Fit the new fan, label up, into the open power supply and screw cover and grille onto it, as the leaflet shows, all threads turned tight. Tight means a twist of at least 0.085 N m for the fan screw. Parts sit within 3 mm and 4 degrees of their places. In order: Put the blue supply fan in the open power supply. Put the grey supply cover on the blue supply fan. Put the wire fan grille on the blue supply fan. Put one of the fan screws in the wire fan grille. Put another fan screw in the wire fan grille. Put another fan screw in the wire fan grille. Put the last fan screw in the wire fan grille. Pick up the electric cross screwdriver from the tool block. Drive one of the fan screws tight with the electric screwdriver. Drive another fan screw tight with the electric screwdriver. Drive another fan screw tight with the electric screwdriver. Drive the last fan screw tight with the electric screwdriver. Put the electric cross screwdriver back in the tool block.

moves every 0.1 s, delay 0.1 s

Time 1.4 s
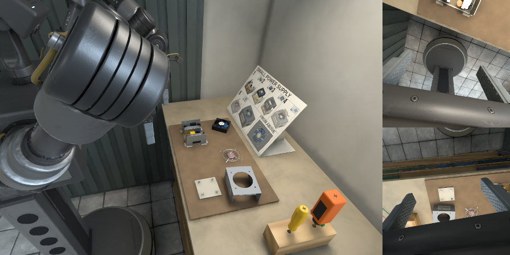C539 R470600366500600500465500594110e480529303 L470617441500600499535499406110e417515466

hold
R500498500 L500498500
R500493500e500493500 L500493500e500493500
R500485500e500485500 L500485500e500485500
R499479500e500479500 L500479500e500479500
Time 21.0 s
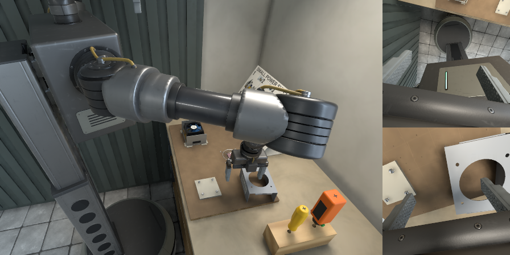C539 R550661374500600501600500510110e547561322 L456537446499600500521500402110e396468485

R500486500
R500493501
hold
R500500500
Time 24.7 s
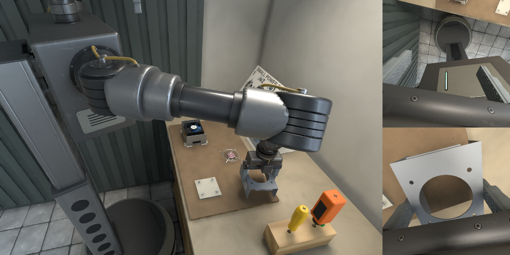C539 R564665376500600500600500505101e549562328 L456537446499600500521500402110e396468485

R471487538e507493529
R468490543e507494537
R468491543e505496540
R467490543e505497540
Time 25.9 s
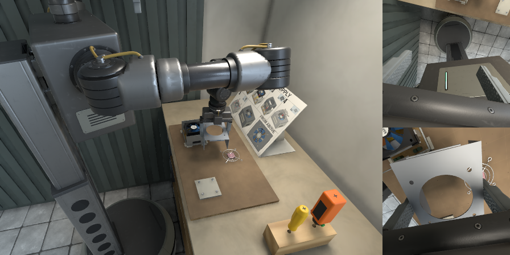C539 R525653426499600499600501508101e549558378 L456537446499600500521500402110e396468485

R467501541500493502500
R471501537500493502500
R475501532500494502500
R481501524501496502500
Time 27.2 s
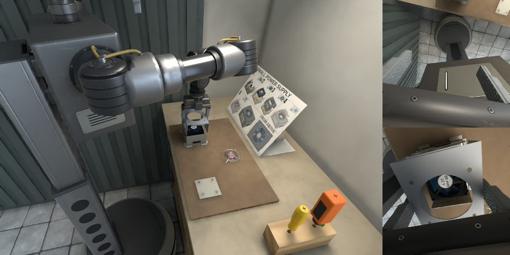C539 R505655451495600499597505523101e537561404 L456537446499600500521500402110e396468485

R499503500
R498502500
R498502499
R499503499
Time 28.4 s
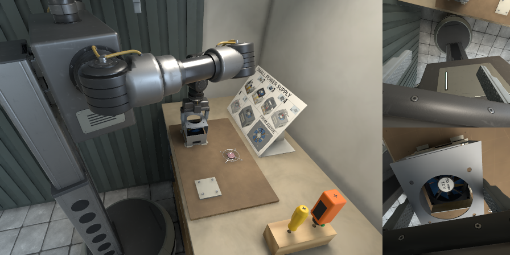C539 R504659450498600499597503523101e535564405 L456537446499600500521500402110e396468485

R500520500
R500515500
R500511500
R500507500
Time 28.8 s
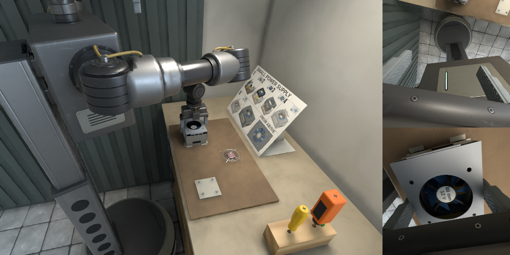C539 R504668450501600499597499524101e534569407 L456537446499600500521500402110e396468485

R500506500
hold
hold
hold
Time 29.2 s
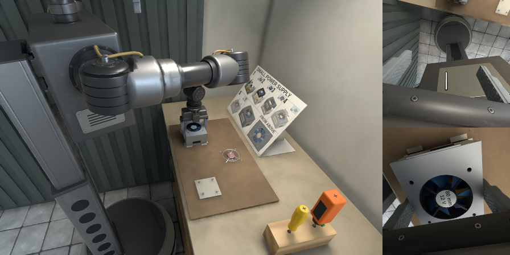C539 R504670450501600499597499524101e534571407 L456537446500600500521500402110e396468485

R500501500500500500510
hold
hold
hold
hold
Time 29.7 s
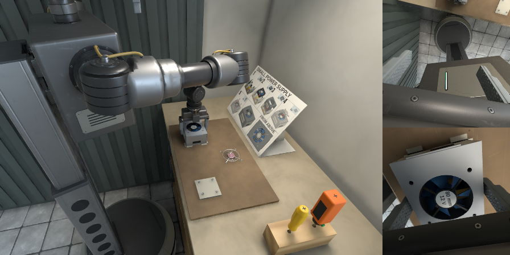C539 R504670450501600499597499524110e533571407 L456537446499600500521500402110e396468485

R500500500
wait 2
R500490500
R501479500
R503471498
R507470494500500500496
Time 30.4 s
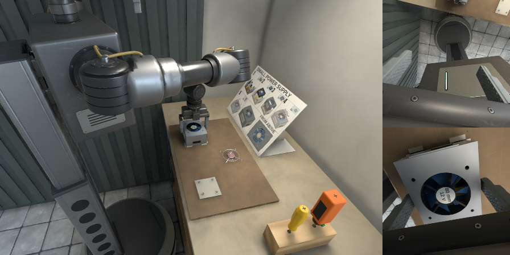C539 R504666450501600500597499524110e534568407 L456537446499600500521500402110e396468485

R518477485
R530488476500500500492
R538496470
R541499468500500500496
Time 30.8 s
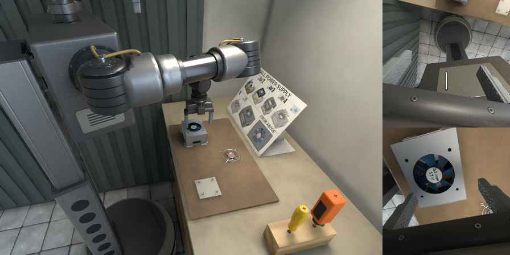C539 R511657445501600500597499523102e540561399 L455537446500600500521500402110e396468485

R540500468
R541499468500500500495
R540499468e512492461
R540501468500500500497
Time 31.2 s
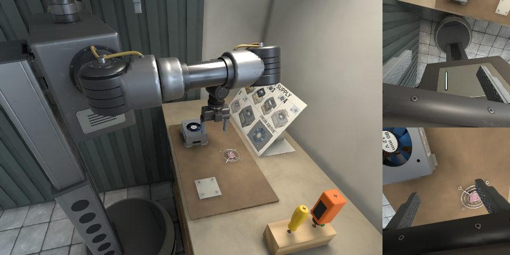C539 R529656432501600500597499524093e547559381 L456537446499600500521500402110e396468485

R535508472
R529515477
R520520485
R512523491
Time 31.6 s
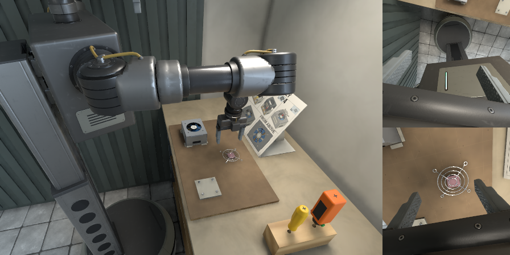C539 R544660420500600500597500524090e551559368 L456537446500600500521500402110e396468485

R505522496
R501517499
R500509500500500500500
hold
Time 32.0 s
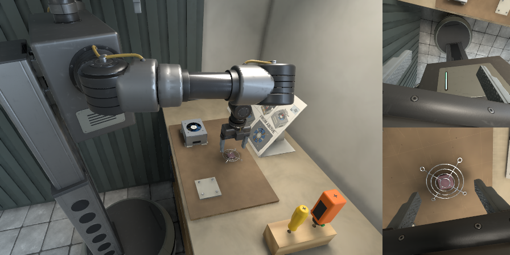C539 R547668417501600500597500524090e551565367 L456537446499600500521500402110e396468485

hold
R500500500
R500502500
R499510499
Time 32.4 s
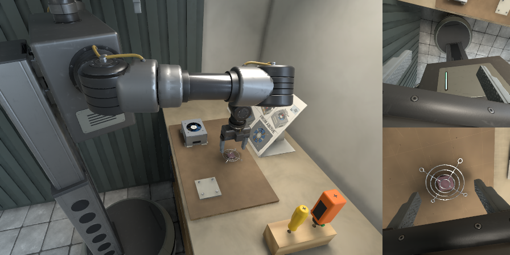C539 R547669417500600500597500524090e551566367 L456537446499600500521500402110e396468485

R498518499
R499520499
R499518499
R499511499
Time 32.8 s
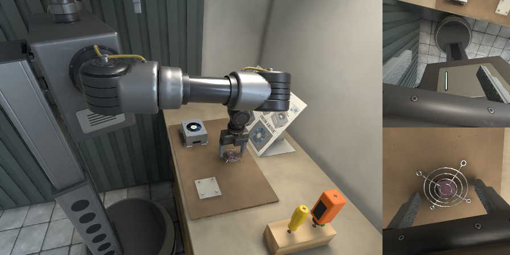C539 R547676417500600500597500524090e550570368 L456537446499600500521500402110e396468485

hold
hold
R500499501500501500481
hold
R500500500500500500500
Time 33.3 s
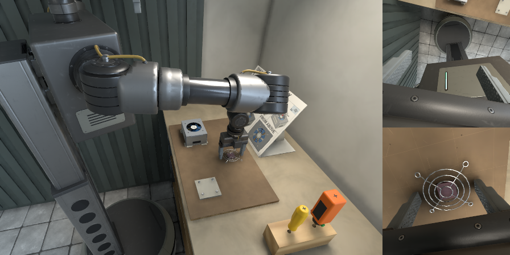C539 R546678417500600500597500523090e550572368 L456537446500600500521500402110e396468485

hold
hold
R500500500
R500500500500500500494
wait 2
R500490500
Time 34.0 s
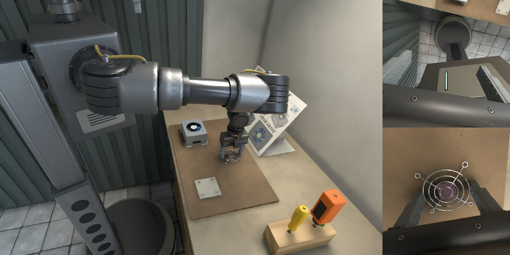C539 R546678417500600500597500523075e550572368 L456537446499600500521500402110e396468485

R499480502
R493472506
R486471510
R477470519
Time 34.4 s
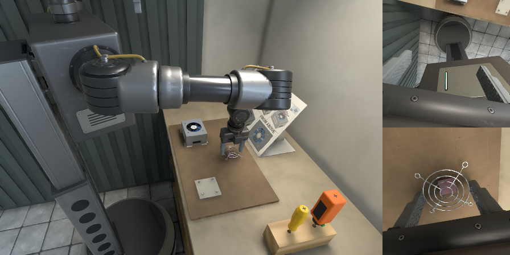C539 R546671418500600500597500523075e550568368 L456537446499600500521500402110e396468485

R469473526e496483527
R464480529e493487533 Le499501500
R461485531
R460492533
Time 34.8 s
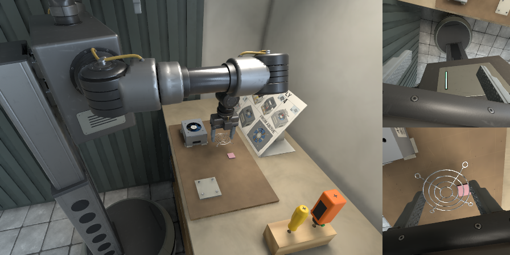C539 R534660427501600500597499523075e549561377 L456537446499600500521500402110e395468485

R459498532
R460500532
R462500531
R465501528
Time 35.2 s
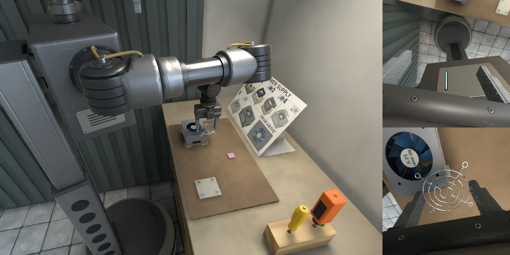C539 R517658441500600500597500523075e542562394 L456537446499600500521500402110e396468485

R472502523
R483506514
R492509507
R498507502
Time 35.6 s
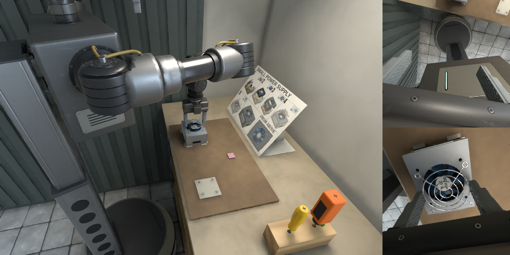C539 R505659450500600499597500523075e535564405 L456537446500600500521500402110e396468485

R500503500
hold
hold
R499502500
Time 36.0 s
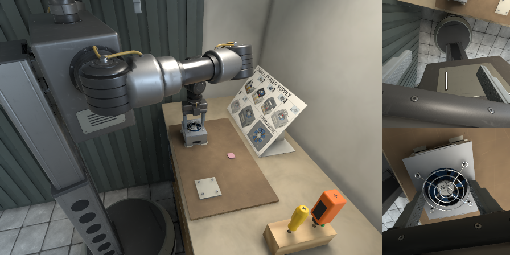C539 R504661451500600500597500523075e535566406 L456537446499600500521500402110e396468485

R499504500
R499504500
R500503500
R500502499
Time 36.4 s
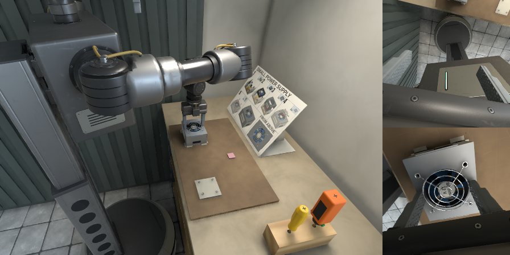C539 R504662451500600500597500523075e535567406 L456537446499600500521500402110e396468485

hold
hold
R500500500
R500500500500500500513
hold
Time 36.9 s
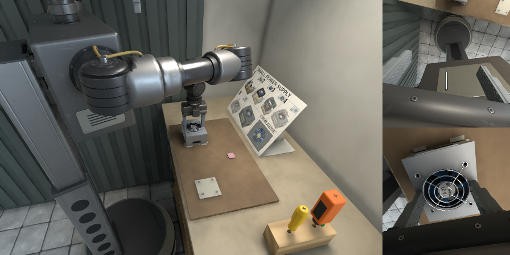C539 R504663451500600500597500523075e535567406 L456537446499600500521500402110e396468485

hold
hold
hold
hold
R500491499
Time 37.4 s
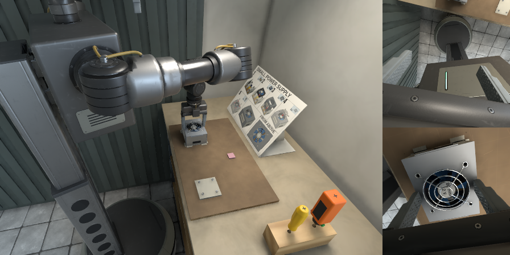C539 R504663451500600500597500523088e535567406 L456537446499600500521500402110e396468485

R500483497500500500495
R501481489
R502485479500500500485
R503492465e515491476
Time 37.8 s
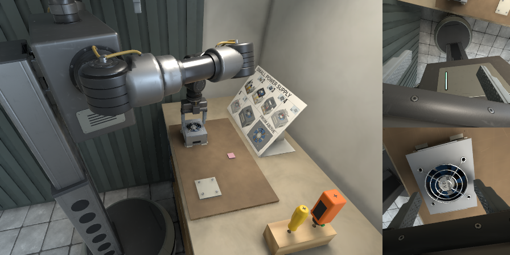C539 R504658449500600500597500523088e536563404 L456537446499600500521500402110e396468485

R504500455500501500490e517496470
R504505449
R504505448500500501490
R503505448
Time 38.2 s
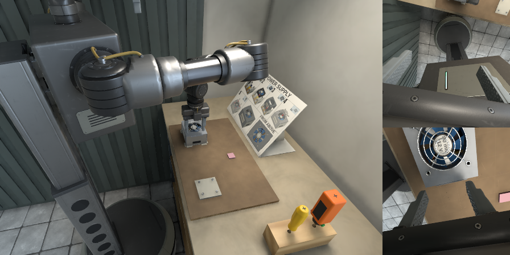C539 R506656432501600500597499522064e543561392 L456537446500600500521500402110e396468485

R503504449499500500491
R503504449
R504505449499500500490
R504505448
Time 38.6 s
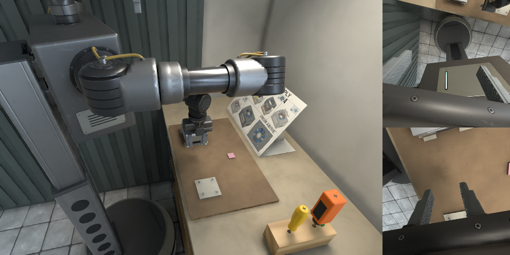C539 R507658410500600500597500523045e549564375 L456537446500600500521500402110e396468485

R504505449500500500491e506503451
R503506451
R503509457
R502515467
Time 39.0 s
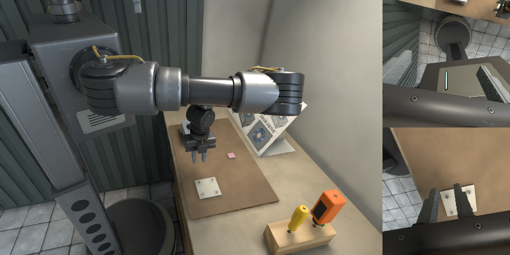C539 R509661389500600500597499523026e552566355 L456537446499600500521500402110e396468485

R501518480
R501519491
R500516497500500500497
R500509499
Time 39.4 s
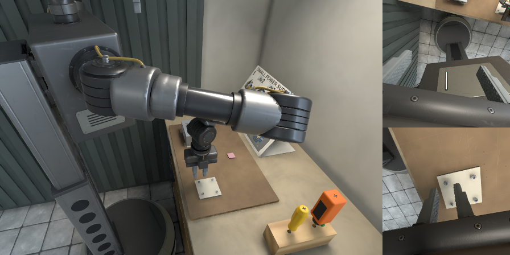C539 R510668379500600500597500523026e551572342 L456537446499600500521500402110e396468485

R500503500500500500497
hold
hold
hold
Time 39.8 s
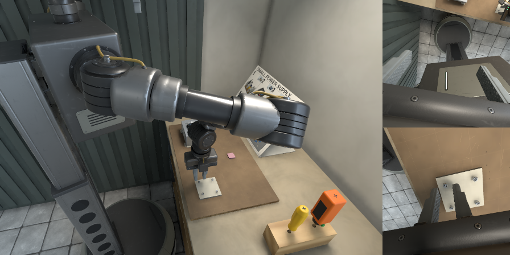C539 R510670379500600500597500523023e550574341 L456537446500600500521500402110e396468485

hold
R499506500
R499511500
R499512499
R500509500
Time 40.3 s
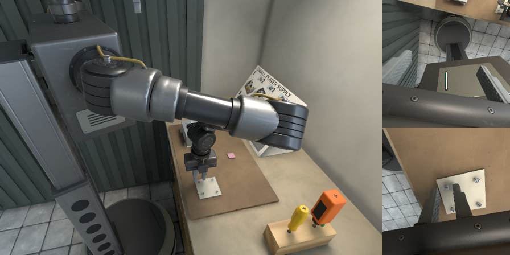C539 R510672379500600500597500523023e550576341 L456537446499600500521500402110e396468485

R500507500
R500506500
R500504500
hold
